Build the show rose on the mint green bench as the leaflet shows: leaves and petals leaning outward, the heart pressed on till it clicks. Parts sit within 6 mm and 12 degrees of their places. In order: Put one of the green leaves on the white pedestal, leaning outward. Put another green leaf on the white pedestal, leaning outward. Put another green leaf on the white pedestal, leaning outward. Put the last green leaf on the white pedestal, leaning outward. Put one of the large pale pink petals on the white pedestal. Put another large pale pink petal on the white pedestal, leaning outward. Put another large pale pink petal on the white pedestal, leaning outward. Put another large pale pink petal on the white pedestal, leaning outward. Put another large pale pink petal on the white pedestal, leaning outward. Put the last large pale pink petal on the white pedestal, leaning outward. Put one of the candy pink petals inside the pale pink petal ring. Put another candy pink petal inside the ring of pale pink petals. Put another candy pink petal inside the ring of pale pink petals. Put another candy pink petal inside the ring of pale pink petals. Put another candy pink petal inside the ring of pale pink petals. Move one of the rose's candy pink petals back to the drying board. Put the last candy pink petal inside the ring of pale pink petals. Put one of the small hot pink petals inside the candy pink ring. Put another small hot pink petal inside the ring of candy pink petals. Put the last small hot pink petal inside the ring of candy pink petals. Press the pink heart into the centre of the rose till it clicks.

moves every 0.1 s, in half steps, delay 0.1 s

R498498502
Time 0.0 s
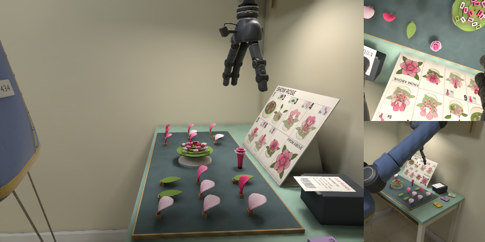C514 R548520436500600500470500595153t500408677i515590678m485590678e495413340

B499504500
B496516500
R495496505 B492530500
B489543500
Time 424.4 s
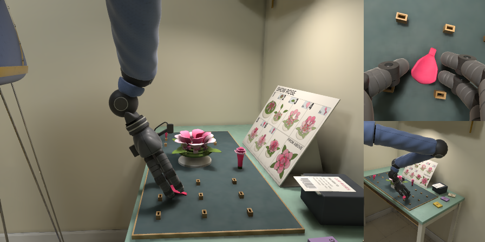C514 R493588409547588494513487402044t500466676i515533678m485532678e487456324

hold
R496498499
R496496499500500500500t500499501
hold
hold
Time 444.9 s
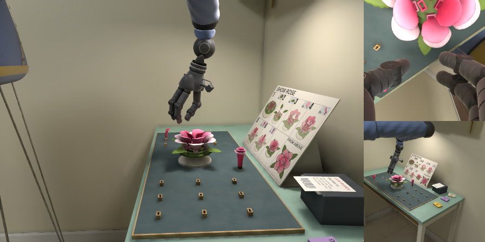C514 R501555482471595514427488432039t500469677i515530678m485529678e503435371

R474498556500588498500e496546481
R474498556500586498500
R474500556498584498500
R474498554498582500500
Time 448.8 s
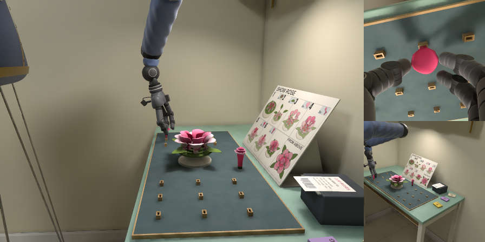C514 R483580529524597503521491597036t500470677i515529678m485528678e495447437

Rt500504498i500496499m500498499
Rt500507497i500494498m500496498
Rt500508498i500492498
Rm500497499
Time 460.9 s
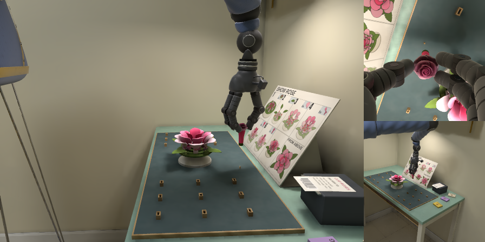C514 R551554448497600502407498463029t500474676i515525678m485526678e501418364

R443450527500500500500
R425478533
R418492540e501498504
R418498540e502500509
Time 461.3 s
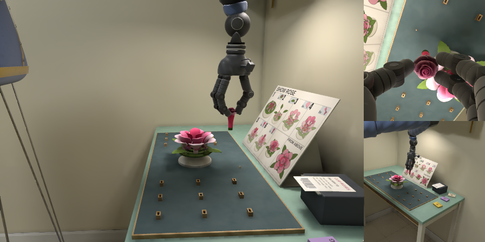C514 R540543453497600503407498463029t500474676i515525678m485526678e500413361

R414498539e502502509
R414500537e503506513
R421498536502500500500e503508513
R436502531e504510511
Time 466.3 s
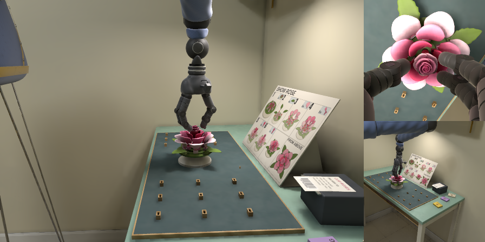C514 R512558465497600504407499463043t500466676i515531678m485532678e502423368

R498418500i500511500m500511500e492452488
R501402496e489444483
R500406490e488450479
R502416488e488456479
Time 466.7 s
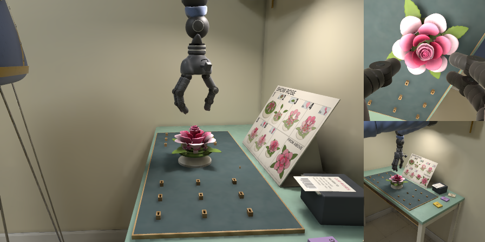C514 R513540465498600504407499462069t500454676i515545678m485545678e500412365

R502438492e491468486
R500462498
R498484500
hold
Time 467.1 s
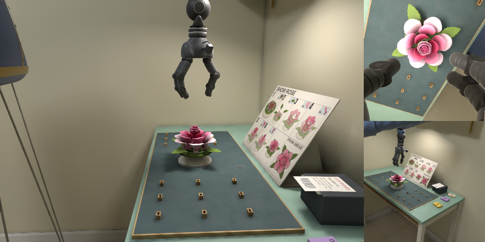C514 R513529463497600504407499462070t500454676i515545678m485545678e498404361

hold
hold
hold
hold
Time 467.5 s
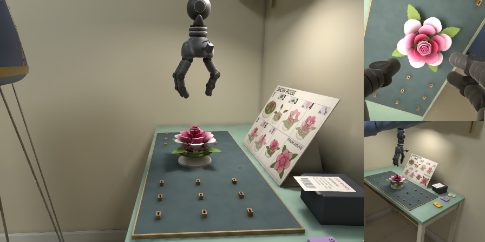C514 R513529463497600504407499462070t500454676i515545678m485545678e498404361

hold
hold
hold
hold
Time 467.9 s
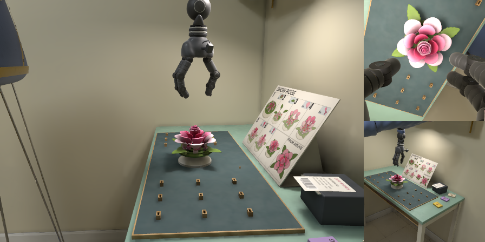C514 R513529463497600504407499462070t500454676i515545678m485545678e498404361

done
